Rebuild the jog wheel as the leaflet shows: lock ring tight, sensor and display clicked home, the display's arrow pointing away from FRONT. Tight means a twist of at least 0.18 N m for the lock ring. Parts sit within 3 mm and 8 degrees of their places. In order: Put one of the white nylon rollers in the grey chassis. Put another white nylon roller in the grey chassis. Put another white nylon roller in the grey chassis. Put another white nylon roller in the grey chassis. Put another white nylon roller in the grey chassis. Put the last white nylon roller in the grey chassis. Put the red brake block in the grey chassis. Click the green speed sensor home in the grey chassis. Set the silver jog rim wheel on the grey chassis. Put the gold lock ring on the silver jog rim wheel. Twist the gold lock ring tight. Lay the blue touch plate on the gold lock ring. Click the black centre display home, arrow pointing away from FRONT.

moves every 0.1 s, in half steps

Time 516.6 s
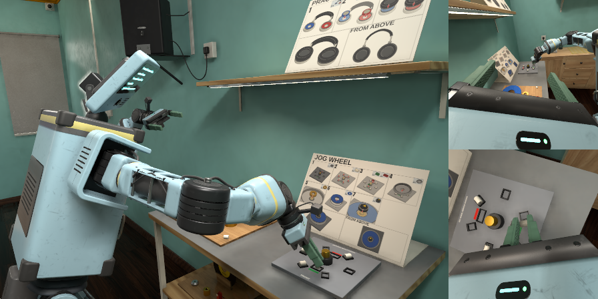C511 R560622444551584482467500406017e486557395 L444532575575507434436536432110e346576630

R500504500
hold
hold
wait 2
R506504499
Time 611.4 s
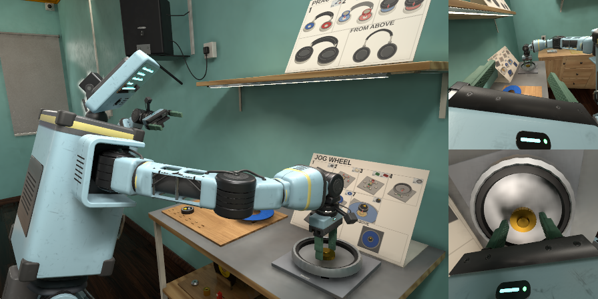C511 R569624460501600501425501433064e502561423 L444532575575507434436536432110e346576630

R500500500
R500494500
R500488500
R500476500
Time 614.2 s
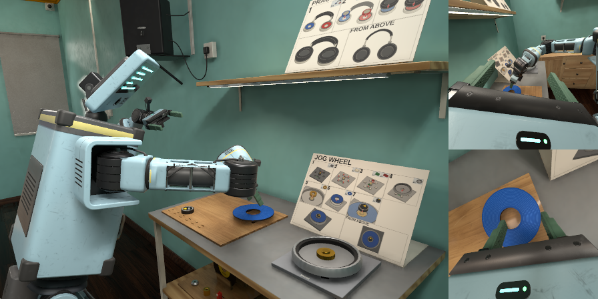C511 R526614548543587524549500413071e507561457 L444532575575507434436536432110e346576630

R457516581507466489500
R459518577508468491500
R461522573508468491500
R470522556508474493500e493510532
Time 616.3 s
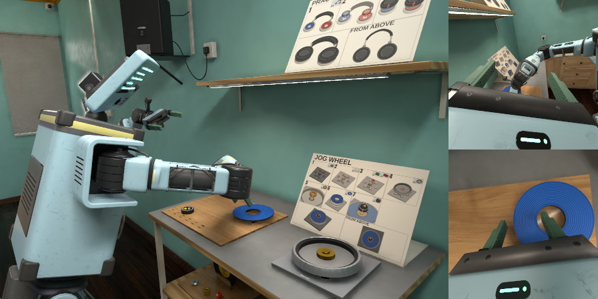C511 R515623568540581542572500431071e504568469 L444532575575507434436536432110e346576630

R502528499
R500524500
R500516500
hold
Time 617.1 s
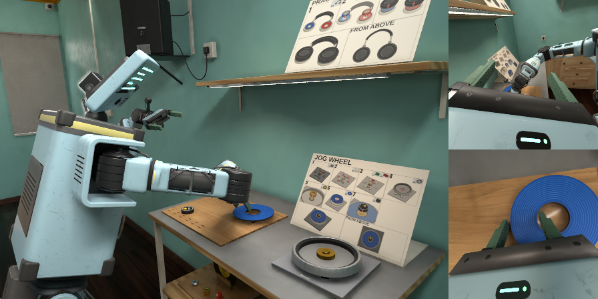C511 R515628567540581543572500431056e504571469 L444532575575507434436536432110e346576630

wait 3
R500500500500500500492
hold
hold
R500494500
R500488500
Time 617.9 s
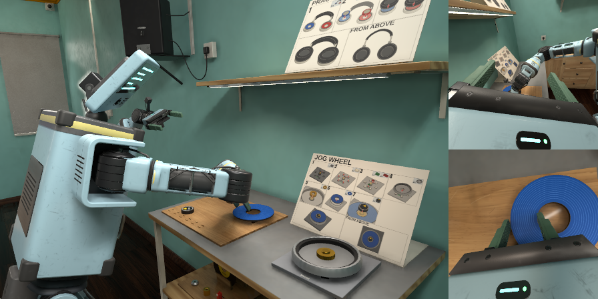C511 R515627567540581543572501431055e504570469 L444532575575507434436536432110e346576630

R502474496
R506466487
R516460468500504500500
R526458446500508500500
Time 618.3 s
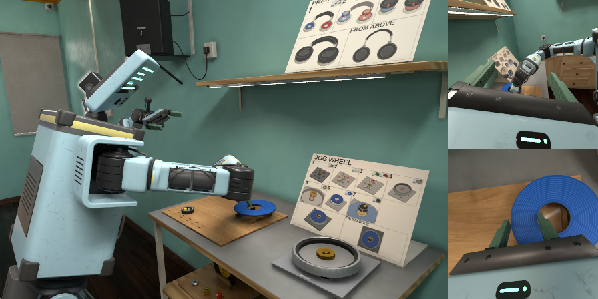C511 R518620562541581542571501429055e505567466 L444532575575507434436536432110e346576630

R538462425499510498500e514472432
R546468411499510498500e511472420
R548472407498512501500e505478414
R549476405498512501500e499482415
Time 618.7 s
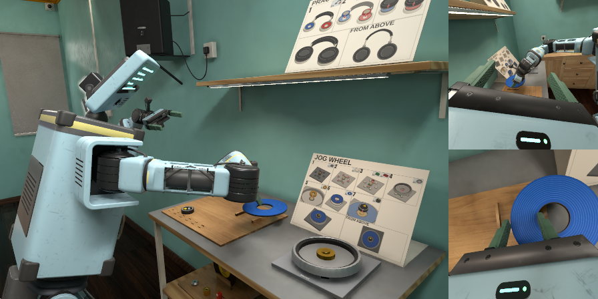C511 R527613544544581538565500424055e507562449 L444532575575507434436536432110e346576630

R549478405500512500500e494482413
R549482405500512500500e489484414
R549486405499512498500e484486417
R548490403497512499500e480488417
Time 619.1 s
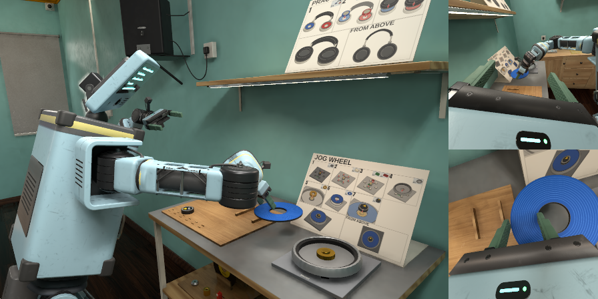C511 R537610523548581534558500418055e505559430 L444532575575507434436536432110e346576630

R550492402498512501500e475488422
R550494402500512500500e472486424
R550498402499512498500
R547502401497512499500
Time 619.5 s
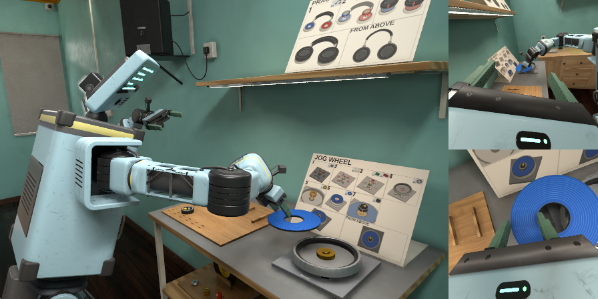C511 R548609502551581529550500414055e499556414 L444532575575507434436536432110e346576630

R548504403500512500500
R548510403500512500500
R546518408500512500500
R542520418497510499500
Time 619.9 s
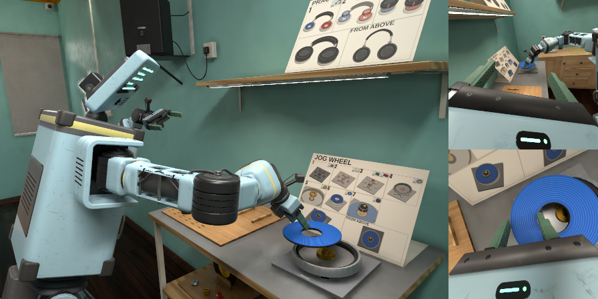C511 R557612481553581525543500410055e492555403 L444532575575507434436536432110e346576630

R531522438497508499500
R520520458500506500500
R509516479
R502508492
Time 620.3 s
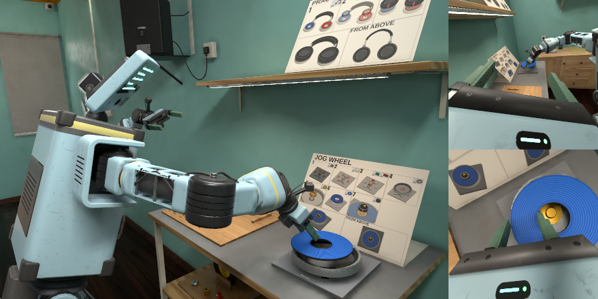C511 R561615473554581523540500408055e489555399 L444532575575507434436536432110e346576630

R500504500
hold
R500500500
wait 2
R505506501
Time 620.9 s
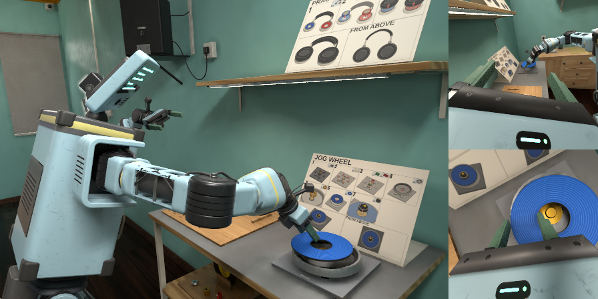C511 R561616473554581523540500408055e489556399 L444532575575507434436536432110e346576630

R513512502
R518518503
R518518503
R508516502502500499500
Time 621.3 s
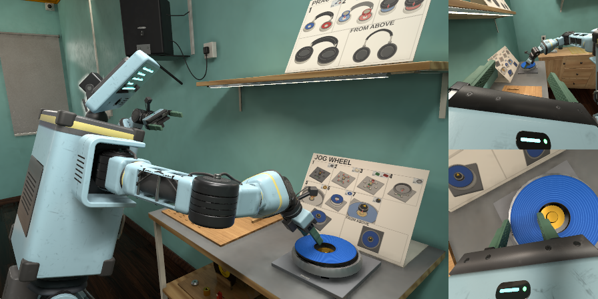C511 R565619474553581523540500408055e491557401 L444532575575507434436536432110e346576630

R502510499
R499506498
R500502500
hold
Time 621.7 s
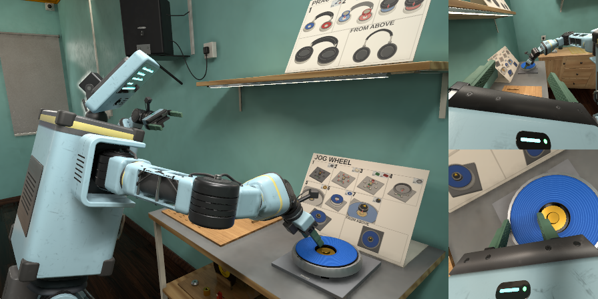C511 R565621474554581524540501408055e491557401 L444532575575507434436536432110e346576630

hold
hold
R500502500498500501510
R500502500498500501509
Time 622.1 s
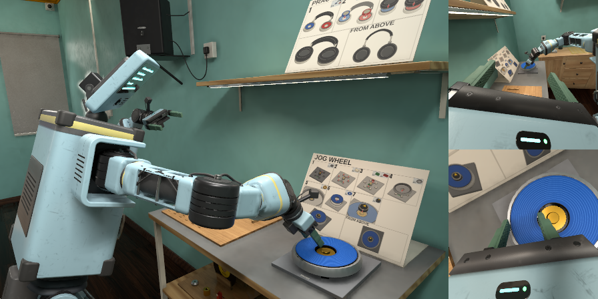C511 R565621474554581524539501408064e491557401 L444532575575507434436536432110e346576630

hold
hold
R501498502
R500492500
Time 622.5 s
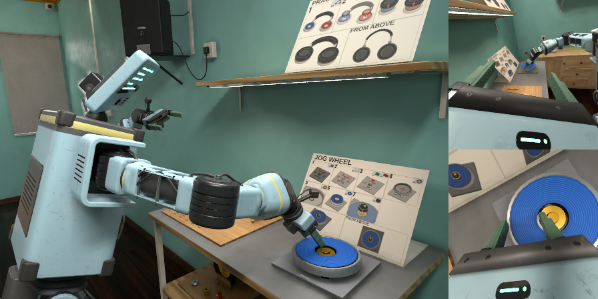C511 R565620474553581524540501408064e491557402 L444532575575507434436536432110e346576630

R494482506500498500500
R482474517502494499500
R464470534502484499500
R443472554500476500500
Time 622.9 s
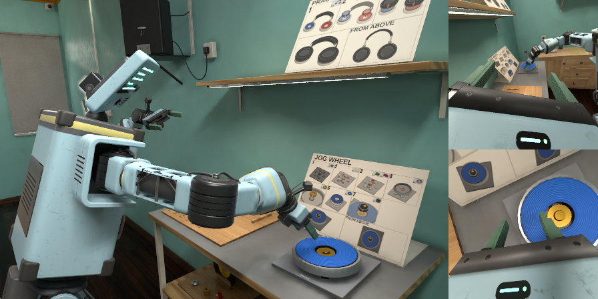C511 R559615479552581528547501412064e490556401 L444532575575507434436536432110e346576630

R427478570500470500511e505490504
R421484578500466500500
R419488579500464500500
R414492580498464501500
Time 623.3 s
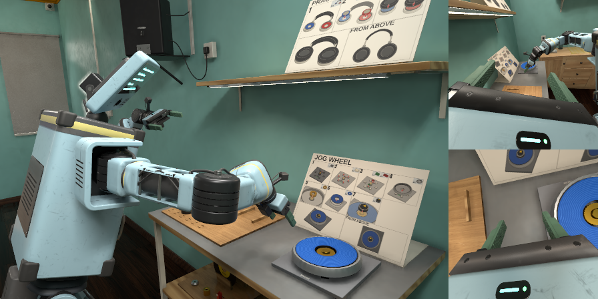C511 R542612496543581540567500426075e492555402 L444532575575507434436536432110e346576631

R414494580500464500500
R416496579500466500500
R414498580500464500500
R416498579500464500500
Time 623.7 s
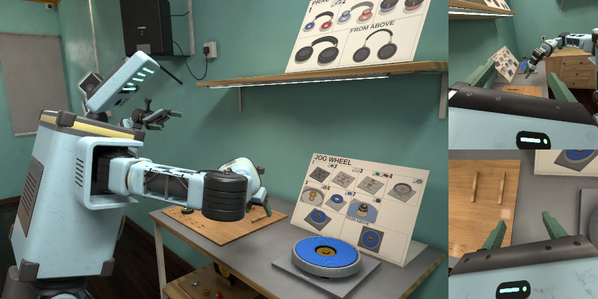C511 R524611513532581550584500446075e496557409 L444532575575507434436536432110e346576631

R416500579498464501500e527502551
R413502578499466503500
R413500578501466502500
R412506576500464500500
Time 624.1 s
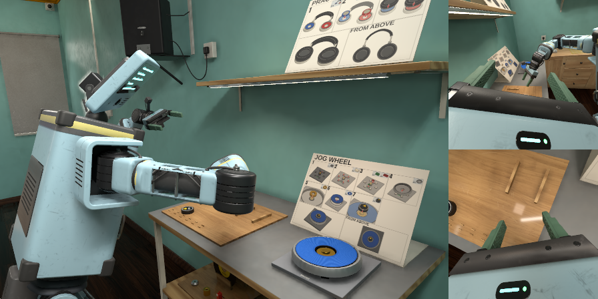C511 R506611530517581556595500470075e502559422 L444532575575507434436536432110e346576630

R413504578500464500500e524508577
R413506578498464501500e520506583
R415508577500464500500e515508586
R414510575500464500500e510510589
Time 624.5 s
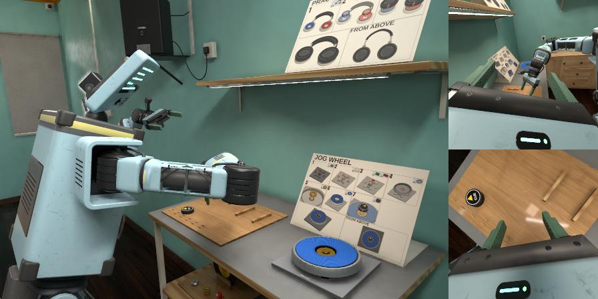C511 R487613547502582558600500496075e506560440 L444532575575507434436536432110e346576630

R415512572500466500500e505512592
R414510575500466500500e500512595
R414516575498466501500e493512596
R415518572498464501500e486512596
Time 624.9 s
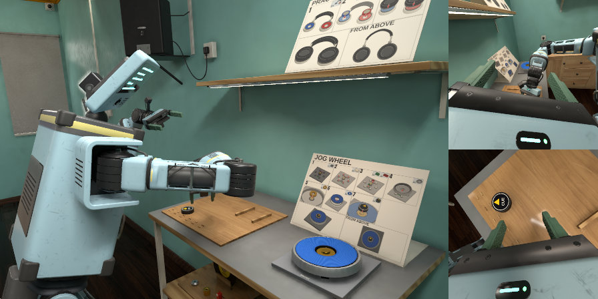C511 R469616563487582555598500522075e507563460 L444532575575507434436536432110e346576630

R419520568500466500500e481512592
R426522564500468500500
R440520551500474500500
R455518538500482500500
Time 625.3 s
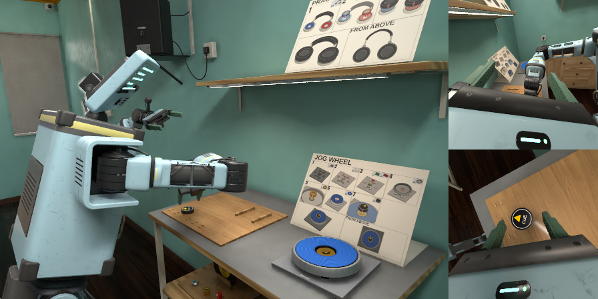C511 R455620576476582551591500542075e502566478 L444532575575507434436536432110e346576630

R474516522500490500500
R489512509
R498506501
R502504499
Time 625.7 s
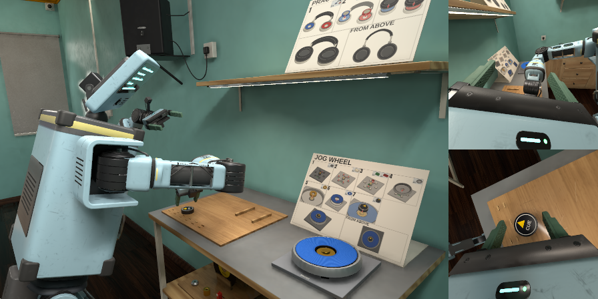C511 R452622578474583550589500545075e500568482 L444532575575507434436536432110e346576630

hold
hold
hold
R502508499500498500500
R502518496
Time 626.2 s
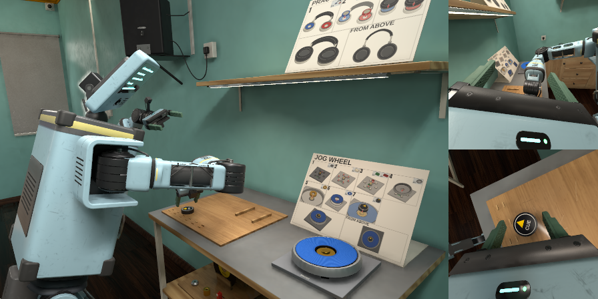C511 R452624578474583550589500546075e500568482 L444532575575507434436536432110e346576630

R502526496
R502528499
R500524500
R500516500
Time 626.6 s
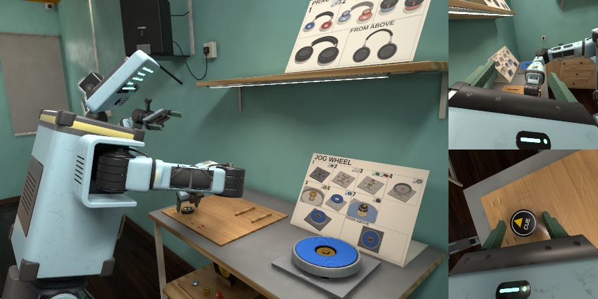C511 R453629577474582550589500546075e500571482 L444532575575507434436536432110e346576630

R500508500
hold
hold
R500502500502500499460
R500502500502500499460
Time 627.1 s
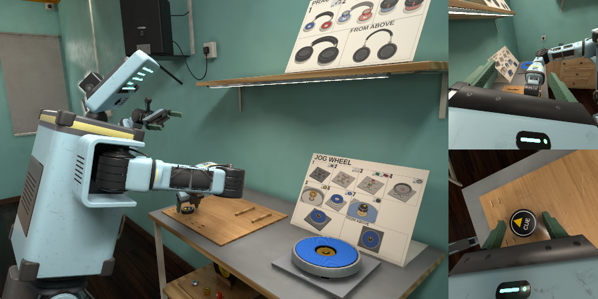C511 R453630577474582551589500546075e499572482 L444532575575507434436536432110e346576630

R499500498500500500460
R500498500500500500460
R500500500500500500490
R500500500500500500490
R500500500500500500490
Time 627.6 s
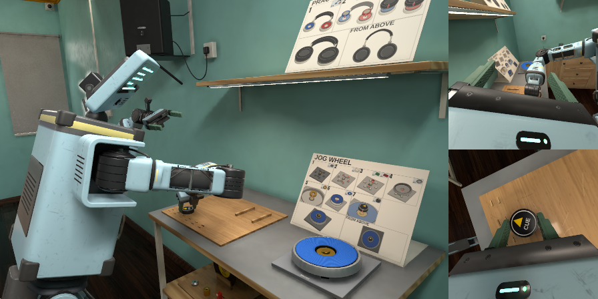C511 R453630577474582551589499546055e499572481 L444532575575507434436536432110e346576630

hold
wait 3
R500494500
R500486500
R503476498500502500500
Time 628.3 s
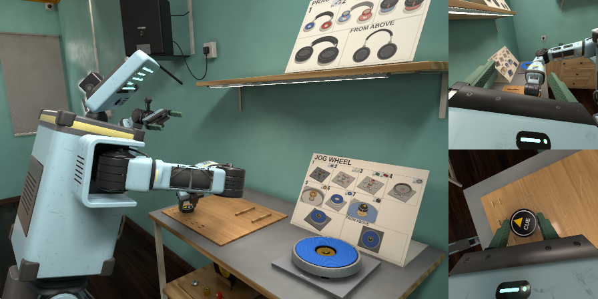C511 R453628577474582551589500546055e500571481 L444532575575507434436536432110e346576630

R510470494500506500500
R529466486500514500500e515476478
R546468476500524500500e519476461
R561474465500532500500e521482449
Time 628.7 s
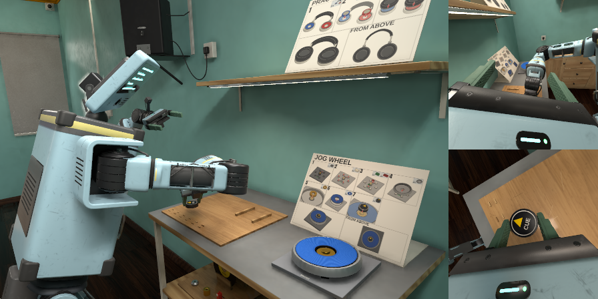C511 R460621573481582554594500533055e502567477 L444532575575507434436536432110e346576630

R566476459500536500500e519486441
R569480455500538500500e515490438
R571480454502538499500e512490437
R569484451500538500500e511492438
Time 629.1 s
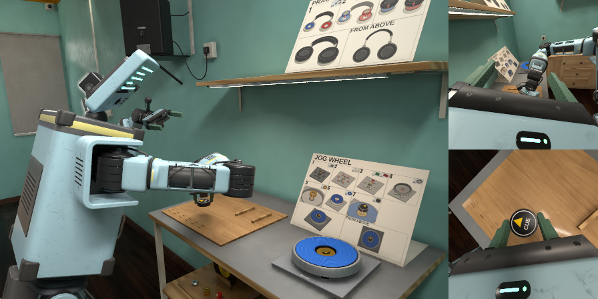C511 R475617563497582557600499506055e506565463 L444532575575507434436536432110e346576630

R569482448500538500500e509492439
R568484449500538500500e506492443
R567486448500538500500e503492445
R566486446500538500500e500490444
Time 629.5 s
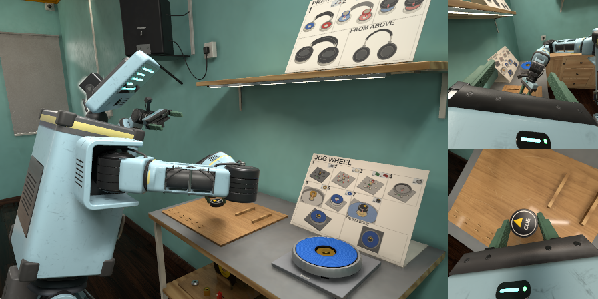C511 R489613552513582556598500478055e507563451 L444532575575507434436536432110e346576631

R565488444500538500500
R565490441500538500500
R564490442500538500500
R564490442499538498500
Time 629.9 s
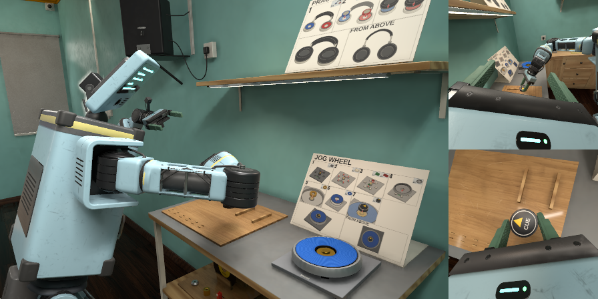C511 R503611539528582550587500451055e506562439 L444532575575507434436536432110e346576630

R563490441497538499500e494488457
R562490439500538500500e492486458
R562492439500540500500e491488461
R561494437500538500500
